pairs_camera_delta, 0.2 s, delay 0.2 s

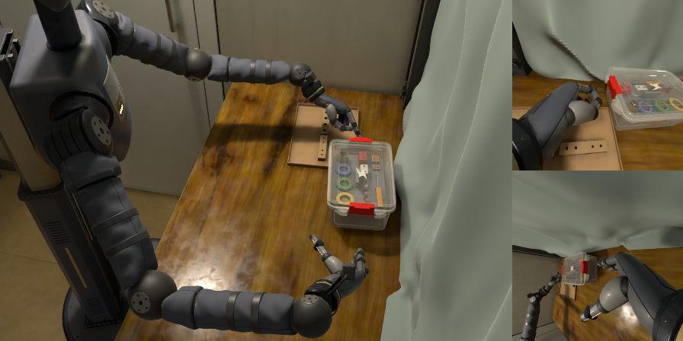R 172 162 1092, -11 -60 79, 86 33 37, 96, tips 15 -12 123, 21 104 125, 4 106 125, -13 107 122, -28 104 102. L 245 -97 1533, 6 100 1, -100 6 -1, 0, tips 33 -78 95, 28 -106 124, 5 -41 64, -10 -37 59, -22 -37 55. Base. Camera 1123, -4 -70 -72

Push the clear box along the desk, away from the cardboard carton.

R: position x=+0 y=+0 z=+0 thumb thumb_x=+0 thumb_y=+0 thumb_z=+0 index index_x=+0 index_y=+2 index_z=+0 middle middle_x=+0 middle_y=+0 middle_z=+0 ring ring_x=+0 ring_y=+0 ring_z=+0 little little_x=+0 little_y=+0 little_z=+0 | L: position x=-2 y=+56 z=+10 rotation rx=-0.1 ry=-0.2 rz=-0.1 thumb thumb_x=+0 thumb_y=+0 thumb_z=+0 index index_x=+1 index_y=-4 index_z=-2 middle middle_x=+0 middle_y=+0 middle_z=+0 ring ring_x=+0 ring_y=+0 ring_z=+0 little little_x=+1 little_y=+0 little_z=+0 | base forward=+0 left=+0 turn_left=+0.0
